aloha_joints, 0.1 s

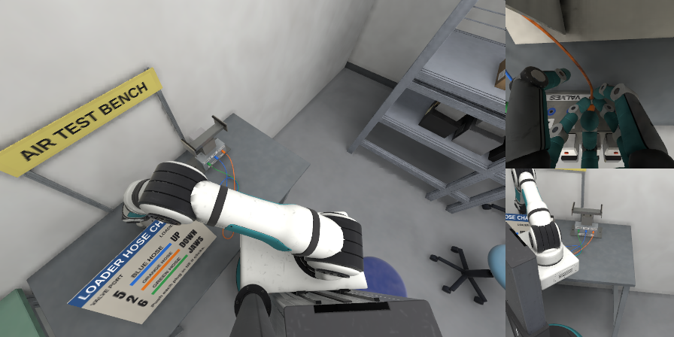R joints -75 63 81 -19 23 9, 256 630 911, 18 19 -96, 11 97 21, 46, tips 0 -59 146, 21 -7 147, 12 6 149, 12 -17 93, -4 -5 146. Torso joints 869. Base. Camera 5 188 1797, 48 -2 -87, -4 -100 0
[-1.316, 1.100, 1.422, -0.331, 0.401, 0.164, 0.29, 0.000, -0.059, 0.146, 0.021, -0.007, 0.147, 0.012, 0.006, 0.149, 0.012, -0.017, 0.093, -0.004, -0.005, 0.146, 0.869, 0.000, 0.000, 0.000]

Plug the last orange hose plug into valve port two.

[-1.317, 1.098, 1.430, -0.403, 0.368, 0.233, 0.19, 0.000, -0.060, 0.146, 0.022, -0.007, 0.147, -0.001, 0.002, 0.144, 0.012, -0.017, 0.094, 0.002, 0.004, 0.141, 0.869, 0.000, 0.000, 0.000]
